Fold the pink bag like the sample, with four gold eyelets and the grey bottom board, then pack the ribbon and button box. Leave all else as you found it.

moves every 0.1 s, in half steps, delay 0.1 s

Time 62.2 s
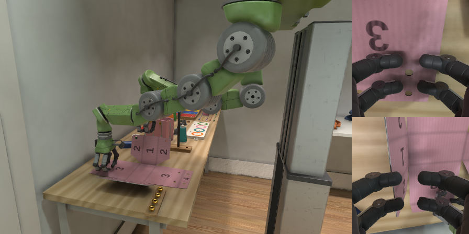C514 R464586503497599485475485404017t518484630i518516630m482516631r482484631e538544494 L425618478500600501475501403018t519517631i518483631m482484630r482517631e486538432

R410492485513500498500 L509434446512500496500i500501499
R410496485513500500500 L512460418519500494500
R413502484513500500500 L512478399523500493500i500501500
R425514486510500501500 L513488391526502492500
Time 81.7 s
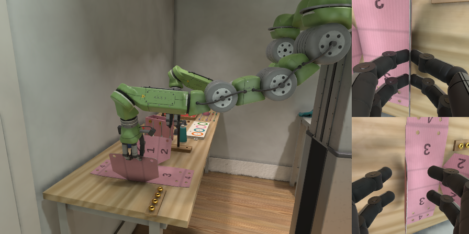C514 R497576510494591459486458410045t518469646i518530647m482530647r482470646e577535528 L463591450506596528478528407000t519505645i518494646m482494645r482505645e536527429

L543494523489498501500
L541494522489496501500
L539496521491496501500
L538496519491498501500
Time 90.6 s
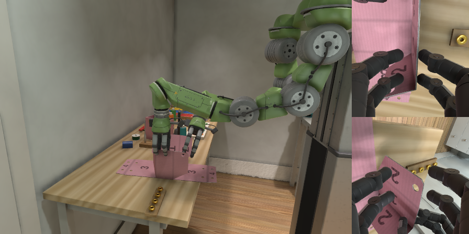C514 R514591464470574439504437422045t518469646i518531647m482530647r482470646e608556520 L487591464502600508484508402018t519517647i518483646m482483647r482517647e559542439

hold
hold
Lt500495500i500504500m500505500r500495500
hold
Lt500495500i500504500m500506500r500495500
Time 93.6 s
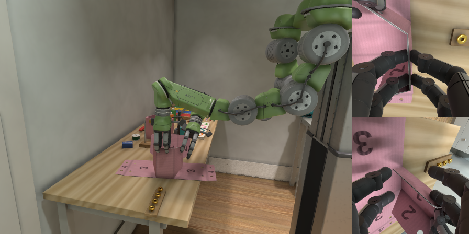C514 R511600481470571436506435425045t518469646i518531647m482535647r482470646e607558523 L487591467500600501485501401000t518504645i518493646m482495646r482506646e559541443

R454500512m500493499
R451500503498500499500m500492499
R461500498
R482498498
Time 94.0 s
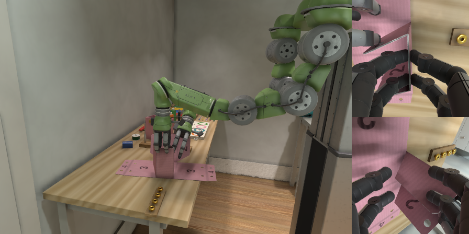C514 R501601483471570435507433426045t518469646i518531647m482528646r482470646e598557524 L487591467500600500485500401000t518504645i518493646m482495646r482506646e559541442

hold
Rm500500501
Rm500501501
Rm500503501
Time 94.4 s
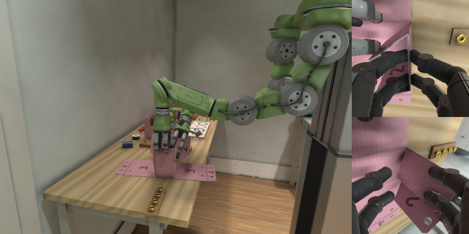C514 R500601483470570435506433426045t518469646i518531647m482526646r482470646e595556524 L487591467500600500485500401000t518504645i518493645m482495646r482506646e559541442

Lt500472481i500541468m500542466
Rm500504500
Rm500505500
Rm500506501
R511498499
R531498502m500505501
R544500500502500501500
R546498494
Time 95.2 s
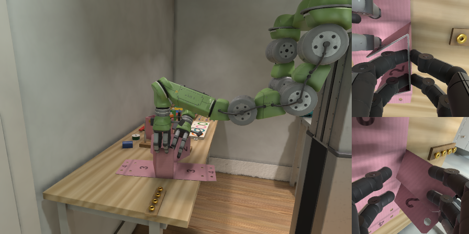C514 R502601483470570435506433426045t518469646i518531647m482531647r482470646e598557524 L487591467500600500485501401000t519504645i518493645m482495646r482506646e559541442

R542498487503500499500
R536498480503502499500m500501500
R529488482m500498500
R521470486502500501500
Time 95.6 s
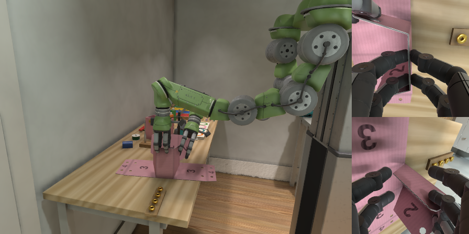C514 R511600481470571437505435424045t518469646i518531647m482533647r482470646e607558523 L487591467500600500484500401000t519504645i518493645m482495646r482506646e559541442

R514454490
R506450494
R494452504502500494500
R479460525504500487500
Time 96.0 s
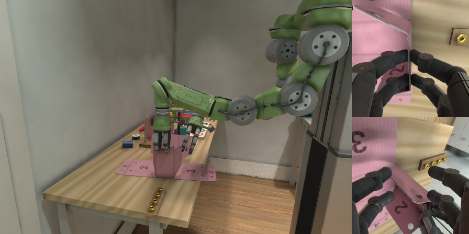C514 R514592479469572437506436424045t518469646i518531647m482531647r482470646e610557523 L487591467500600500484501401000t519504645i518493645m482495646r482506646e559541442

R460460546506500477500
R443452563508502469500
R440452579513502468500e387440517
R447464590520502473500e399444519
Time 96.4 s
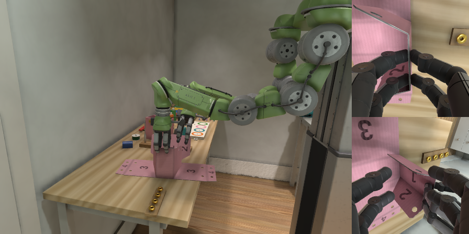C514 R506584488481578440495439421045t518469646i518531647m482531647r482470646e594549524 L487591467500600500484501401000t519504645i518493645m482495646r482506646e559541442

R462486597527502482500
R477504602533500490500
R487514597534500494500
R491514579528500497500
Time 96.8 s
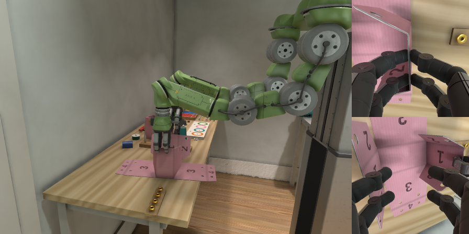C514 R498580508492589455486454412045t518469646i518531647m482531647r482470646e578539529 L487591467500600500484500401000t519504645i518493645m482495646r482506646e559541442

R494510551520500498500
R499504523
hold
hold
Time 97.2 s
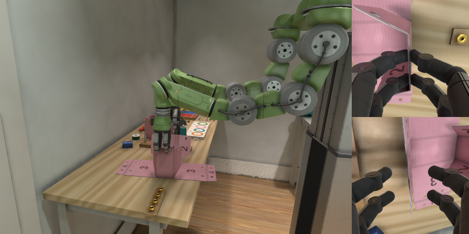C514 R496582521495594467485467407045t518469646i518531647m482531647r482470646e575538530 L487591467500600500484500401000t519504645i518493645m482495646r482506646e559541442

hold
Lt500473482i500541467r500458467
hold
R501500496
hold
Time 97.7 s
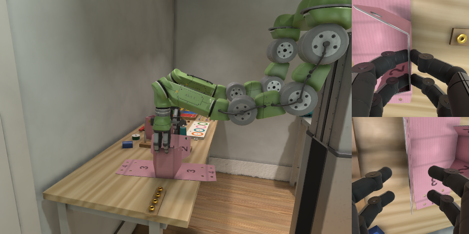C514 R496582521494594468485467407045t518469646i518531647m482531647r482470646e575538530 L487591467500600500484500401000t519504645i518493645m482495646r482506646e559541442

hold
hold
R491522497496496499500t500505500i500495500m500494500r500505500 Lt500485492i500524486m500524486r500476486
R478544495492492499500 Lt500499500i500501500m500501500r500499500
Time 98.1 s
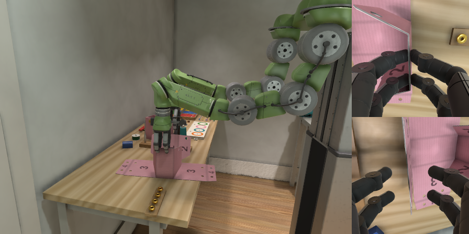C514 R496583520494594468486467407045t518470646i518531647m482531647r482470646e575538530 L487591467500600500484500401000t519504646i518493645m482495646r482506646e559541442

R482548492494492500500t500505500i500495500m500494500 Lt500501500i500499500m500499500r500501500
R493538489t500505500i500495500m500494500r500505500 Lt500501500i500499500m500499500r500501500
R501522492t500505500i500495500m500494500r500504500 Lt500502499i500499499m500499499r500501499
R501506496t500505500i500495500m500494500r500504500 Lt500502499i500498499m500498499r500502499
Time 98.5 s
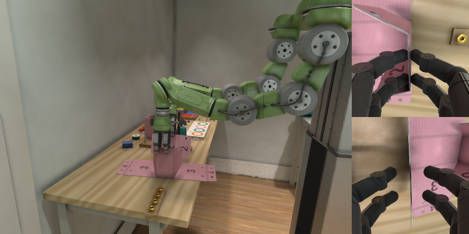C514 R493592519497593464489464407032t518477646i518524647m482523647r482476646e571540531 L487592467501600500484500401000t519506646i518490646m482492647r482508647e559541442

Rt500504500i500495500m500494500r500504500 L503498492502498501500t500510500i500491500m500490499r500509500
Rt500504500i500495500m500494499r500504500 L502496488506498500500t500515501i500485501m500485500r500516500
Rt500504500i500495500m500494499r500504500 L500494487509496499500t500518501i500482501m500482500r500518500
Rt500504500i500495500m500494500r500504500 L498494487509496499500t500515501i500485501m500485501r500515501
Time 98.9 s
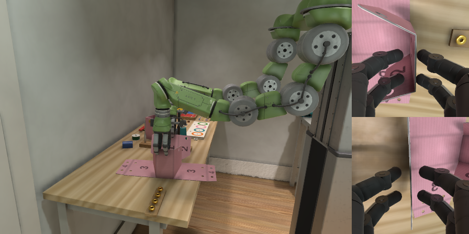C514 R493593518496593464490464407020t518482646i518518647m482516647r482480646e572540531 L487591465501600503486503401023t519518646i518480646m482482646r482519646e560542441

Rt500504500i500495500r500504500 L499492485509496499500i500492500
Rt500504500i500495500m500496500r500504500 L499488485509496499500i500497500
Rt500504500i500495500m500495500r500504500 L501484485508498501500m500498500r500502500
Rt500504500i500495500m500495500r500504500 L503478484506498500500
